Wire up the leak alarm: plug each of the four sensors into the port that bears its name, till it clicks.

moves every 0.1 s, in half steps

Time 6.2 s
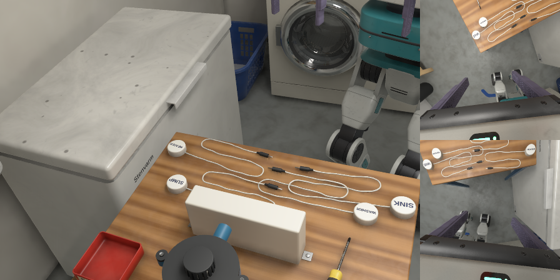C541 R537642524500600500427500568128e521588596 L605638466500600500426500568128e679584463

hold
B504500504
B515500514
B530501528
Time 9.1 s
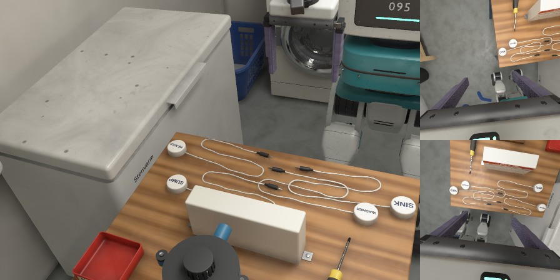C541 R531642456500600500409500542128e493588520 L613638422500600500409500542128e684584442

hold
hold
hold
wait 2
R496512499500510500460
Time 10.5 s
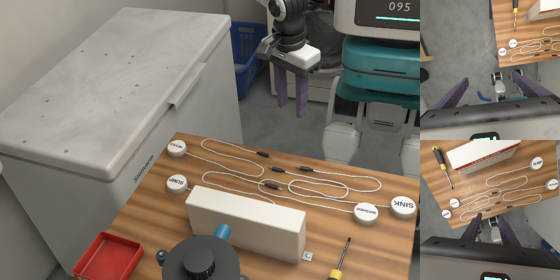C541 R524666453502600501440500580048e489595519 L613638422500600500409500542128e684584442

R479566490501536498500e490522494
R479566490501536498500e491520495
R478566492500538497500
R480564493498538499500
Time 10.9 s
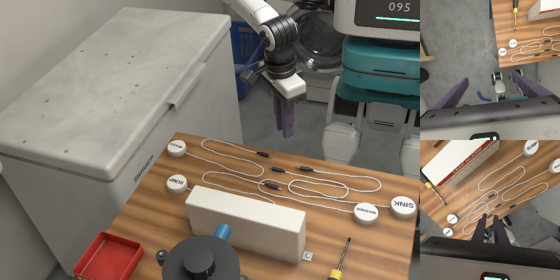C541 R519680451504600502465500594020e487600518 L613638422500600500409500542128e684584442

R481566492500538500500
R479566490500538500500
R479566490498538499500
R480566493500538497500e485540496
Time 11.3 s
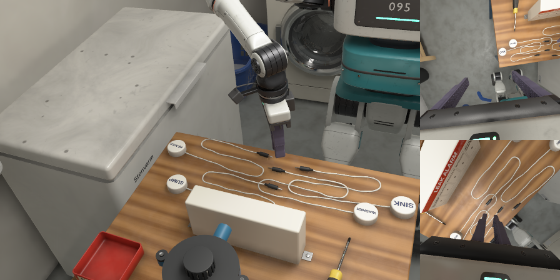C541 R515695449504600500494500600020e485606516 L613638422500600500409500542128e684584442

R481566492500538497500e487540494
R479566490498538499500e488538495
R481564492498536499500e488544495
R485556493498536499500e490540497
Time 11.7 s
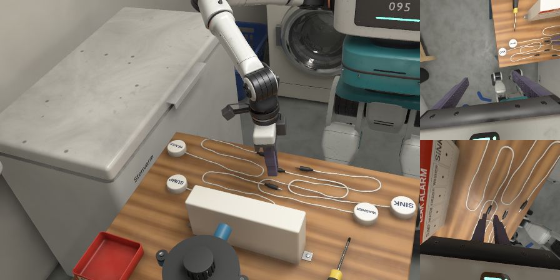C541 R510709448506600499522500598020e482615514 L613638422500600500409500542128e684584442

R488546495498534499500
R494532498500526500500
R497522500500516500500
hold
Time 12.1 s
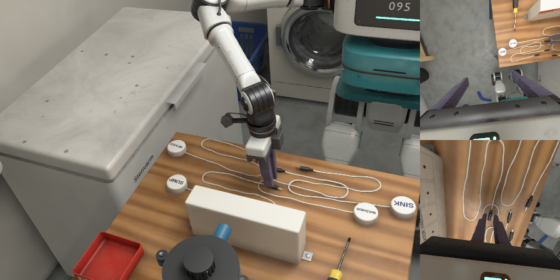C541 R509717447506600498541500591020e481619513 L613638422500600500409500542128e684583442

R500502500
hold
hold
R500506500500502500500
R503514500500504500500
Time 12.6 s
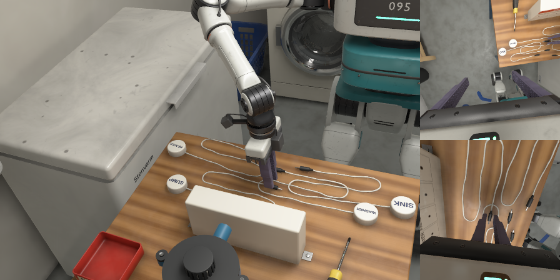C541 R509718447506600497542500591020e481619513 L613638422500600500409500542128e684584442

R503520500500504500500
R500522500500504500500e497516500
R500518500e496520502
R500512500500502500500e496518502
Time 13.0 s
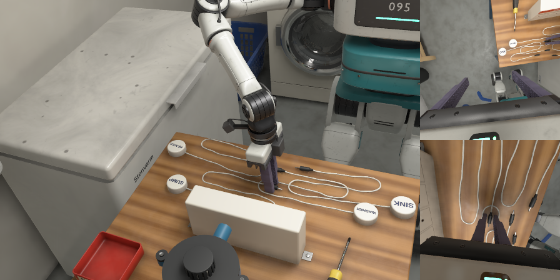C541 R509722447506600497544500590020e481623513 L613638422500600500409500542128e684584442

R500506500e496510505
hold
hold
R499504502500500500480
hold
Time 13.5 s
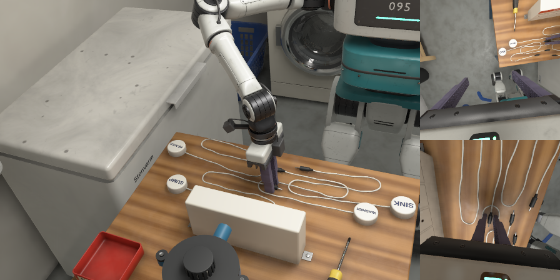C541 R509722447506600496545500589020e481624513 L613638422500600500409500542128e684584442

hold
hold
hold
hold
R500492500500510500500
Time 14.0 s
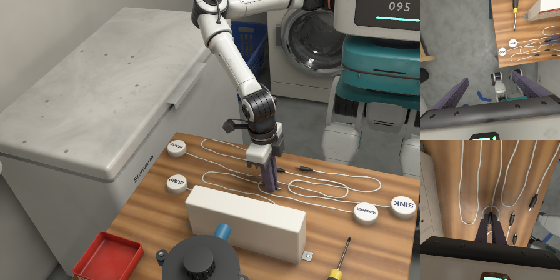C541 R509722447506600496545500589010e481624513 L613638422500600500409500542128e684584442

R503478497500520500500
R505462488500528500500
R508454478500534500500
R512454468500536500500
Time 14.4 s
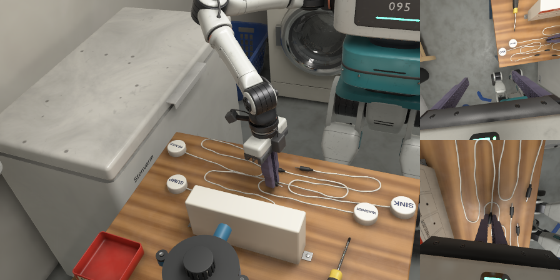C541 R510715445506600495562500579010e481621513 L613638422500600500409500542128e684584442

R515462460500536500500
R518472457500536500500
R516478456500538500500
R516484456498538499500
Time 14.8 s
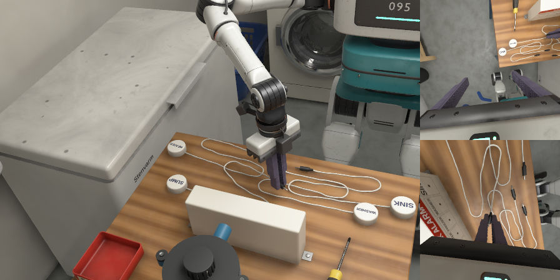C541 R513709436504600494581500558010e486618506 L613638422500600500409500542128e684584442

R516488456498536499500e527488465
R515492458498536499500
R515494458499536502500
R512498461499536502500
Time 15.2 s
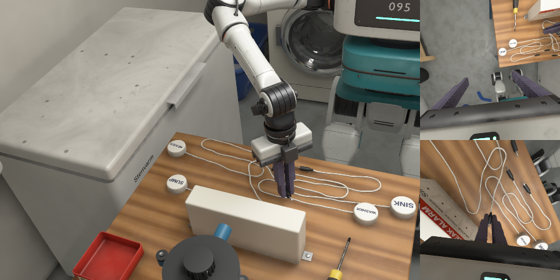C541 R517707426503600493594500534010e492616499 L613638422500600500409500542128e684584442

R513500463499538502500
R510502467498538499500
R509504468498536499500
R506504471497536500500
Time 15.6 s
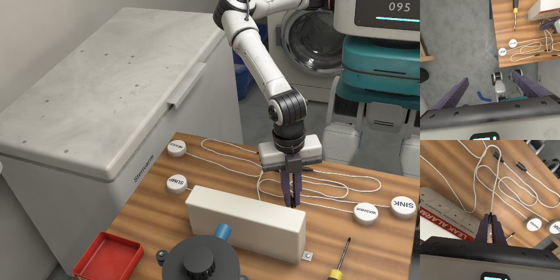C541 R519707419501600492600500506010e497617493 L613638422500600500409500542128e684584442

R506504474499536502500
R504506477500536500500
R503508481500536500500
R500506487499536502500
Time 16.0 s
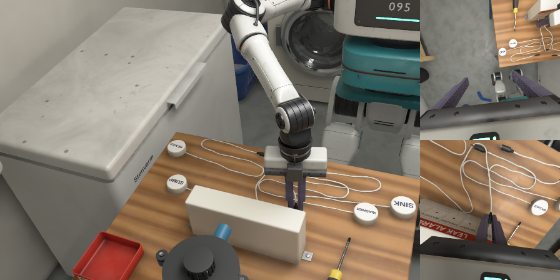C541 R520708414498600492598500478010e502618488 L613638422500600500409500542128e684584442

R500504494499534502500
R498502496498524499500
R498502499498516499500
R500502500500508500500
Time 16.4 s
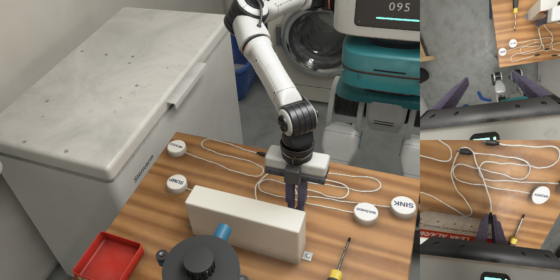C541 R520709413497600491592500460010e503618487 L613638422500600500409500542128e684584442

R500500500
hold
hold
R500500497
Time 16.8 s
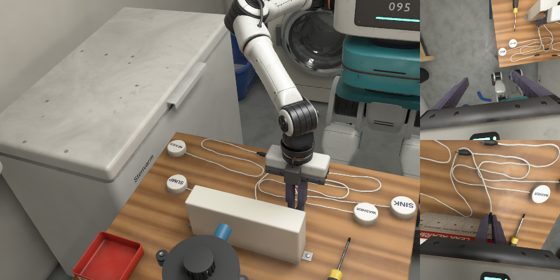C541 R520709413496600492591500459010e503618487 L613638422500600500409500542128e684584442

R498500493
R496500492
R495500490
R495500488
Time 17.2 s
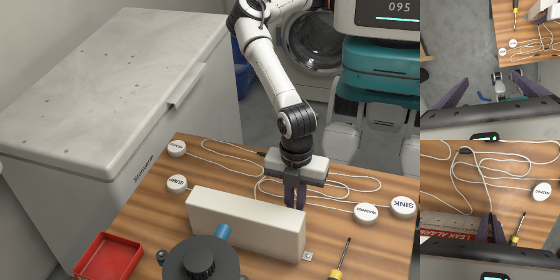C541 R519709411496600492591500459010e504619486 L613638422500600500409500542128e684584442

R496500489
R495500488
R494500485
R493500484
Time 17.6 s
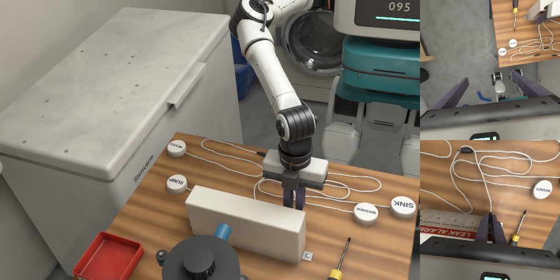C541 R518709410496600493591500459010e505620485 L613638422500600500409500542128e684584442

R493502484496500502500
R491502479
R491502477493500502500
R488502474
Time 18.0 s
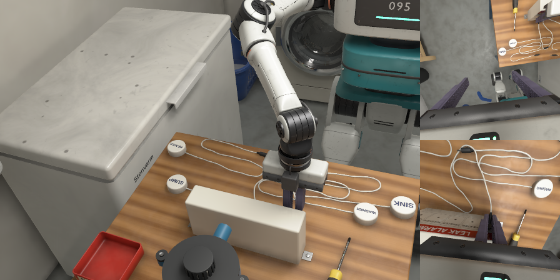C541 R518709408496600492591501459010e506621484 L613637423500600500409500542128e684584442

R489502475490500502500
R493502481
hold
hold
R496500492497500500500
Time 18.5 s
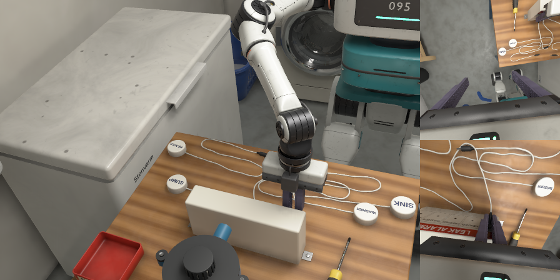C541 R518709408496600492591501459010e506621484 L613637423500600500409500542128e684584442

R500500500500500500500
R502500501
R502500501
hold
hold
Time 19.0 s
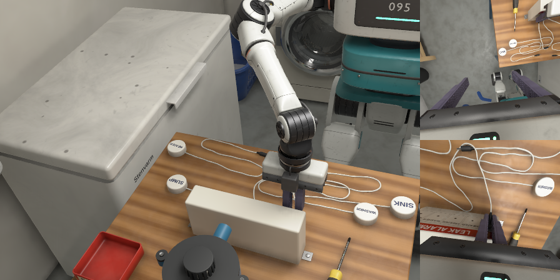C541 R518709408496600492591501459010e506620484 L613638422500600500409500542128e684584442

R502500501501500498500
R502500501501500498516
hold
hold
hold
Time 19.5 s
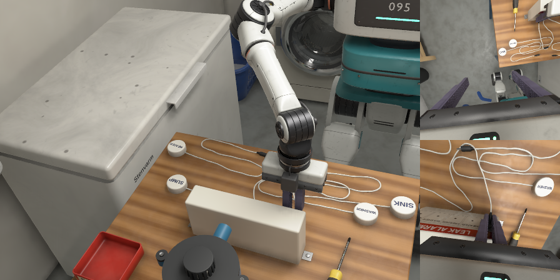C541 R518709408496600492591500459010e506621484 L613638422500600500409500542128e684584442

hold
hold
hold
hold
R502494504
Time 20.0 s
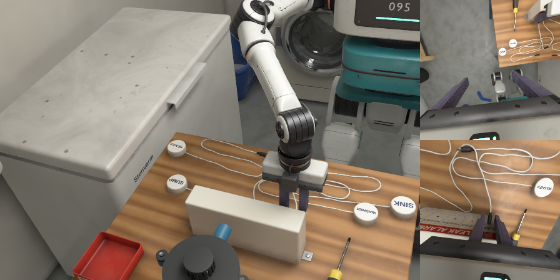C541 R518709408496600492591500459026e506621484 L613638422500600500409500542128e684584442

R502486510500498500500
R504480519500490500500
R505476528500480500500e481472523
R503478534501472498500e477472527
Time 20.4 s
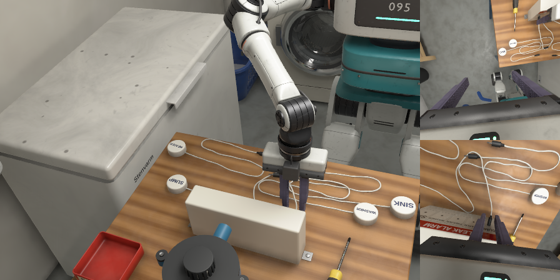C541 R519704413497600492595500469026e503617487 L613638422500600500409500542128e684584442

R499484538503466500500
R498490540503462500500
R498494540503460500489
R496498541503460500500
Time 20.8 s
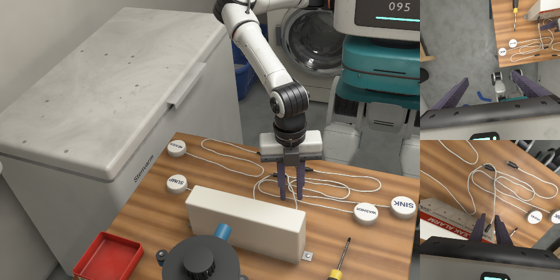C541 R518703422499600493600501497026e497613494 L613638422500600500409500542128e684584442

R495500543503462500500
R494502542503462500500
R494506542503462500500
R494508542503462500500
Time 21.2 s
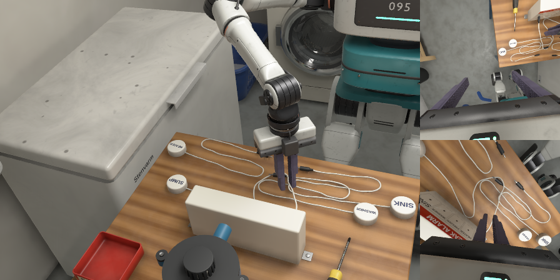C541 R517703431501600494597500526015e491613501 L613638422500600500409500542128e684584442

R494510542503462500500
R493512539503462500500
R493512539504462501500
R492514540504462501500
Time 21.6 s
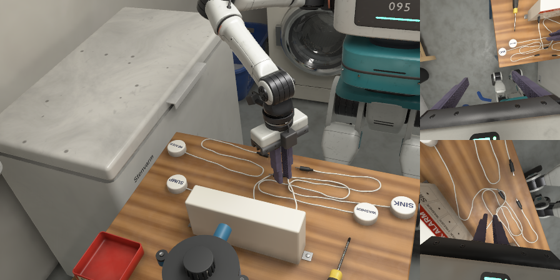C541 R516706439502600497585500553015e486615507 L613638422500600500409500542128e684584442

R490514539502462501500
R492516538502462501500e485500527
R492516538502462501500
R490518536502462501500
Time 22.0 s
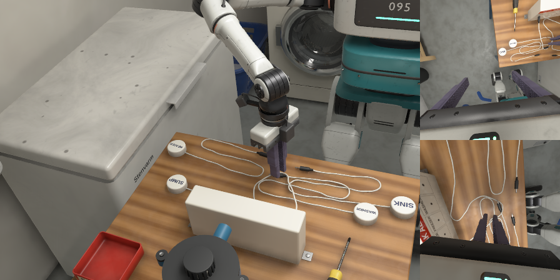C541 R514709448502600498566501575015e483615512 L613638422500600500409500542128e684584442

R490520536502462501500
R492522535503462503500
R493524533503462503500
R494524526502462501500
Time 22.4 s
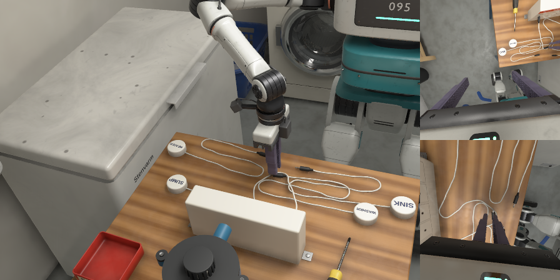C541 R512713454501600499545500589015e480618517 L613638422500600500409500542128e684584442

R496520520502466501500
R497516513502474501500
R498510506500484500500
R499506502
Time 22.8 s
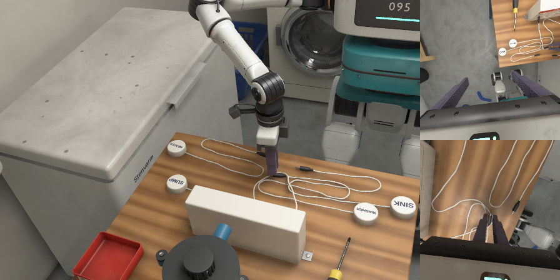C541 R511717457500600500526500597015e479620519 L613638422500600500409500542128e684584442

R500502500500498500500
hold
hold
R501506498500502500500
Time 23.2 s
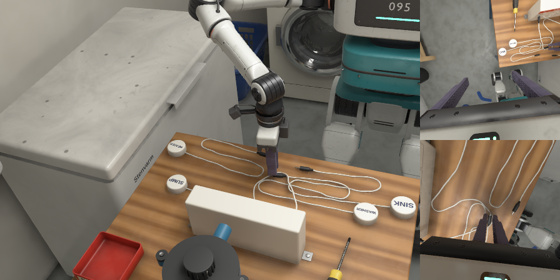C541 R511717457500600500525500597015e479620519 L613638422500600500409500542128e684584442

R501514498500504500500
R500518500
R500516500
R500510500
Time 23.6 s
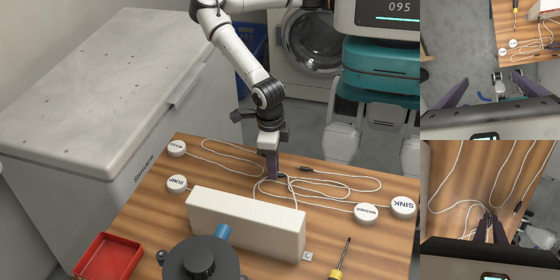C541 R511721457500600500527500596015e479622518 L613638422500600500409500542128e684584442

R498506499
R498504493500494500500
R498502487500488500500
R497502485500486500500e507496485
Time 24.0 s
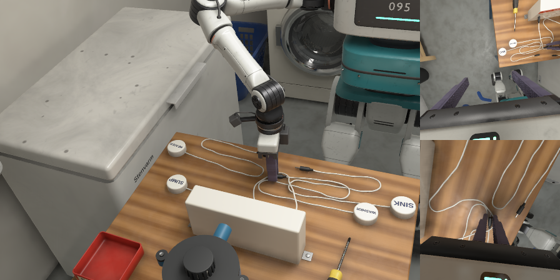C541 R511722455500600500521500598015e480622516 L613638422500600500409500542128e684584442

R497502485500488500500
R499500492500492500500
R500500497
hold
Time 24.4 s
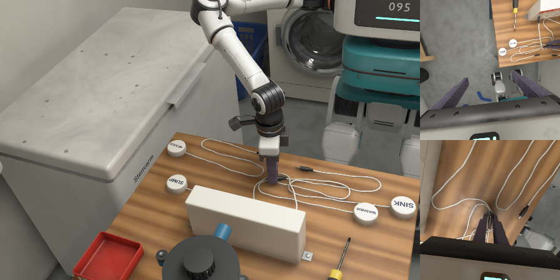C541 R511722454500600500516500599015e480622515 L613638422500600500409500542128e684584442

hold
hold
hold
R510500498500498500500
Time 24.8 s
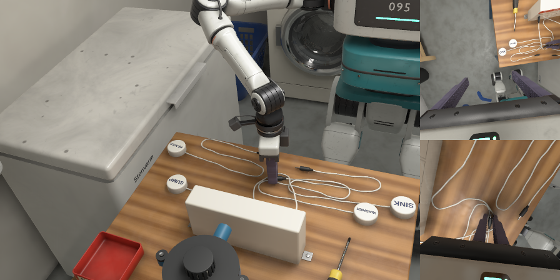C541 R511722454500600500516500599015e480622515 L613638422500600500409500542128e684584442

R520500498500494500500
R520502498500494500500
R514504499500496500500
hold
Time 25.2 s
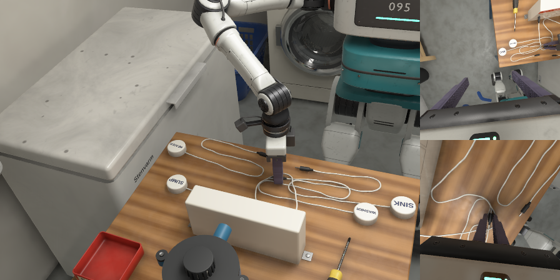C541 R514722453500600500513500599015e481622513 L613638422500600500409500542128e684584442

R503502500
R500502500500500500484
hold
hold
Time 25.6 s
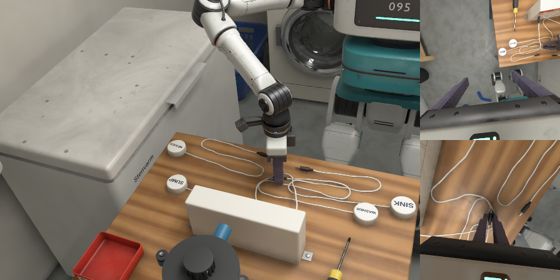C541 R515722453500600500512500599011e481622512 L613638422500600500409500542128e684584442

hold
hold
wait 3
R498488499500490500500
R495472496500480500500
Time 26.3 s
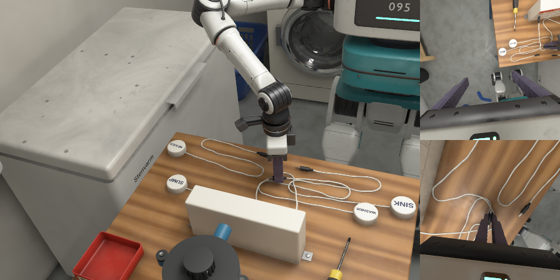C541 R514721453500600500507500600010e481622513 L613638422500600500409500542128e684584442

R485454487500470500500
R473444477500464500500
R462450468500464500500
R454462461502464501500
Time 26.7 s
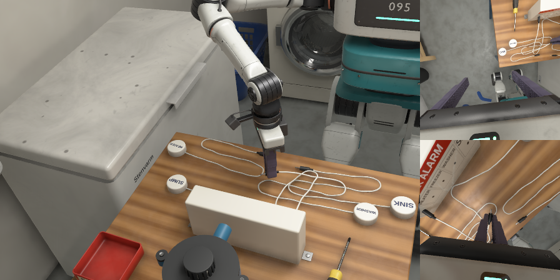C541 R508710448500600500482500598011e481619514 L613638422500600500409500542128e684584442

R450474460500462503500
R453484460499460502500
R456490462499462502500
R457494464499462502500e510502479
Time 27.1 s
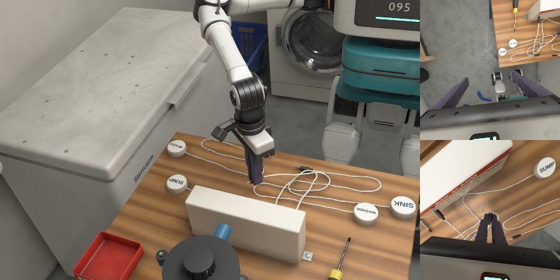C541 R498707439500600500455500589010e483620511 L613638422500600500409500542128e684584442

R459498465499462502500
R463500466499462502500
R468504470499462502500
R471506473499462502500
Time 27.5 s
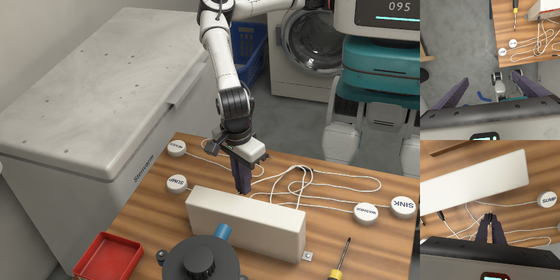C541 R490707432499600499431500573010e485622506 L613638422500600500409500542128e684583442

R475506476499462502500
R481508479499462502500
R487508484500462500500
R492506491500466500500
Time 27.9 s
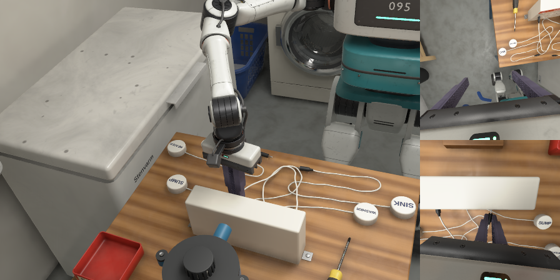C541 R486708428500600499414500550010e487625503 L613638422500600500409500542128e684583442

R497502495499474502500
R498502499499484502500
hold
R500500500500498500500
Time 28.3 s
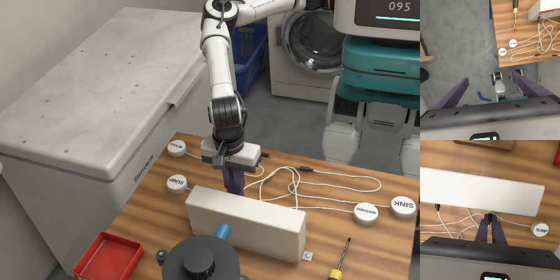C541 R486709428499600498409500541010e487626503 L613638422500600500409500542128e684583442

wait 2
R498500499
R497500495
R494500492
R495500490
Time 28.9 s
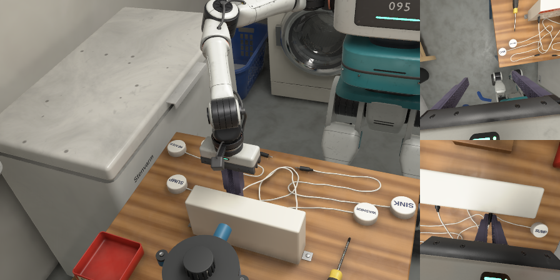C541 R485709427499600499409500541010e487626502 L613638422500600500409500542128e684583442

R495500490
R496500489
R496500489
R495498488
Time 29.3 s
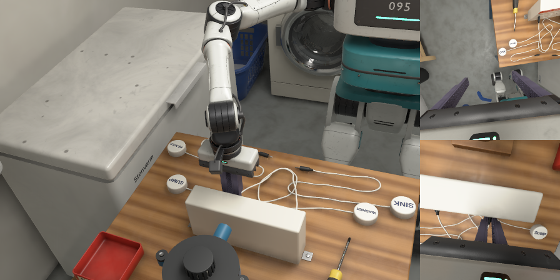C541 R484709425499600499409500541010e489627499 L613638422500600500409500542128e684583442

R493498489
R493498486
R493498486496500502500
R491498482
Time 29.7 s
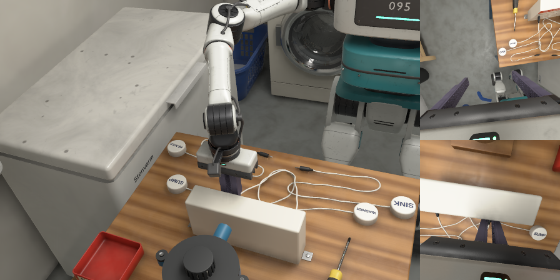C541 R484709424500600500409500541010e490628498 L613637422500600500409500542128e684583442

R491500479492500504500
R488500477
R487500476
hold
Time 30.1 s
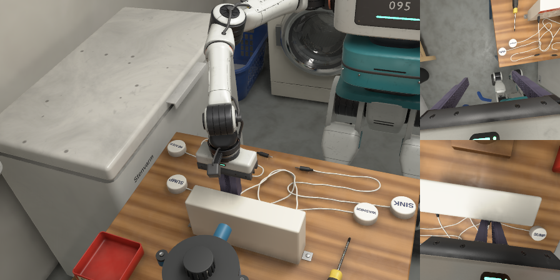C541 R484709424500600500409500541011e491628497 L614637423500600500409500542128e684583442

R488500477490500505500
hold
hold
R491500479
R490500478
